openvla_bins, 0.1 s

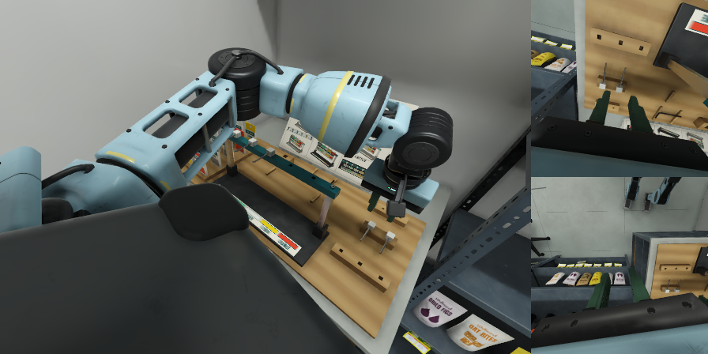R 348 189 147, 0 75 66, -86 -34 39, 32. L 262 76 473, 13 64 76, -73 -46 51, 33. Base. Head 51 41. Camera 1387, 0 -75 -66

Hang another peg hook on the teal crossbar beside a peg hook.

128 128 128 128 128 128 75 134 136 143 126 127 129 76 128 128 128 128 128
